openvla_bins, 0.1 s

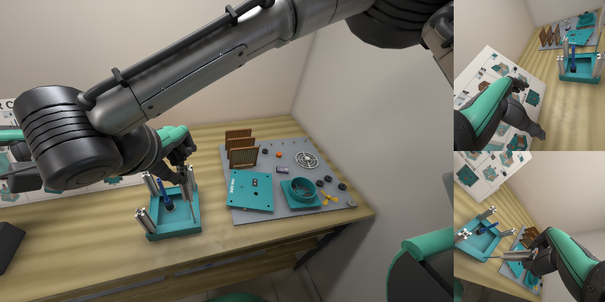R -89 44 354, 33 63 71, -16 -70 69, 5, tips 16 33 124, 16 61 125, 7 45 63, -10 43 56, -22 42 51. L -429 37 461, 13 78 62, -59 56 -58, 96, tips 15 12 123, 21 -106 124, 4 -106 125, -13 -107 122, -28 -104 102. Base. Head -14 41. Camera 548, 2 -71 -70

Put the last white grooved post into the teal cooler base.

127 129 128 128 128 128 0 128 125 130 127 132 130 128 128 128 128 128 128 128 128 128 128 128 128 128 128 128 255 128 128 128 128 128 128 128 128 128 128 128 128 128 128 128 128 128 128 128 128
